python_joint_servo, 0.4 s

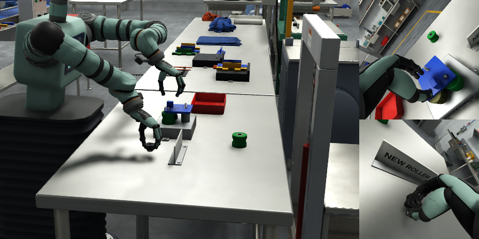R joints 103 89 -119 126 -157 69 -91, 466 -362 35, 0 0 -100, 88 -48 0, 27, tips 13 17 104, 20 58 105, 6 57 105. L joints 99 15 -70 89 92 -117 130, 489 -118 138, 0 1 -100, -100 -1 0, 36, tips 13 -15 104, 20 -64 105, 5 -64 105. Torso joints 221. Base. Camera 777 -1846 603, -14 94 -31, 99 15 1
right.servo_j([1.791, 1.550, -2.078, 2.195, -2.744, 1.205, -1.587])
right.gripper.move(0.027)
right.move_thumb(0.013, 0.017, 0.104)
right.move_index(0.020, 0.058, 0.105)
right.move_middle(0.006, 0.057, 0.105)
left.servo_j([1.731, 0.267, -1.222, 1.549, 1.599, -2.038, 2.268])
left.gripper.move(0.036)
left.move_thumb(0.013, -0.015, 0.104)
left.move_index(0.020, -0.064, 0.105)
left.move_middle(0.005, -0.064, 0.105)
torso.move(0.221)
base.move(0.000, 0.000, 0.000)

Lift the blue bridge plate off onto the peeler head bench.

right.servo_j([1.742, 1.522, -2.078, 2.175, -2.789, 1.186, -1.537])
right.gripper.move(0.012)
right.move_thumb(0.015, 0.038, 0.099)
right.move_index(0.019, 0.046, 0.102)
right.move_middle(0.006, 0.047, 0.102)
left.servo_j([1.685, 0.208, -1.257, 1.494, 1.508, -1.982, 2.259])
